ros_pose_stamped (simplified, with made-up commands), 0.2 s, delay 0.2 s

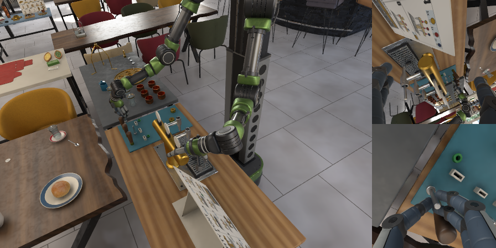R 616 -369 64, -9 12 -99, -53 83 15, 0, tips 0 -8 145, 12 11 147, -12 4 145. L 583 359 293, 7 -54 -84, 83 -44 35, 126, tips 0 75 146, 12 -74 147, -12 -74 147. Base. Camera 893 893 1003, -39 -65 -66, -82 57 -8
right_pose: {position: {x: 0.6161, y: -0.3695, z: 0.0639}, orientation: {x: 0.279, y: -0.957, z: -0.072, w: 0.024}}
right_gripper: {position: 0.0000}
right_thumb: {thumb_x: 0.0000, thumb_y: -0.0082, thumb_z: 0.1451}
right_index: {index_x: 0.0115, index_y: 0.0106, index_z: 0.1472}
right_middle: {middle_x: -0.0115, middle_y: 0.0038, middle_z: 0.1453}
left_pose: {position: {x: 0.5834, y: 0.3591, z: 0.2935}, orientation: {x: 0.843, y: 0.458, z: -0.101, w: 0.263}}
left_gripper: {position: 0.1261}
left_thumb: {thumb_x: 0.0000, thumb_y: 0.0751, thumb_z: 0.1456}
left_index: {index_x: 0.0115, index_y: -0.0738, index_z: 0.1466}
left_middle: {middle_x: -0.0115, middle_y: -0.0737, middle_z: 0.1468}
base: {forward: 0.0000, left: 0.0000, turn_left: 0.000}

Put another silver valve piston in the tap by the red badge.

right_pose: {position: {x: 0.6168, y: -0.3690, z: 0.0667}, orientation: {x: 0.279, y: -0.957, z: -0.072, w: 0.024}}
right_thumb: {thumb_x: 0.0000, thumb_y: -0.0041, thumb_z: 0.1436}
right_index: {index_x: 0.0115, index_y: 0.0050, index_z: 0.1449}
right_middle: {middle_x: -0.0115, middle_y: 0.0032, middle_z: 0.1450}
left_pose: {position: {x: 0.5837, y: 0.3589, z: 0.2933}, orientation: {x: 0.843, y: 0.458, z: -0.101, w: 0.263}}
left_thumb: {thumb_x: 0.0000, thumb_y: 0.0753, thumb_z: 0.1451}
left_index: {index_x: 0.0115, index_y: -0.0738, index_z: 0.1465}
left_middle: {middle_x: -0.0115, middle_y: -0.0745, middle_z: 0.1468}
base: {forward: -0.0001, left: 0.0000, turn_left: 0.000}
